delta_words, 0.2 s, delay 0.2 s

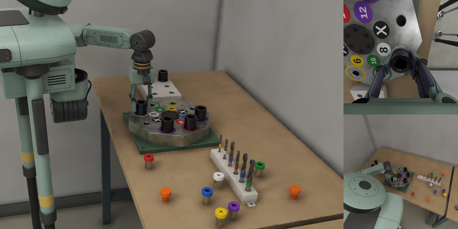R -78 690 1460, 0 100 0, -96 0 -29, 43. Base. Camera 787, 2 44 90, 100 -5 0

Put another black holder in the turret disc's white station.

R down 2 tipaway 0 open 15 B500500500
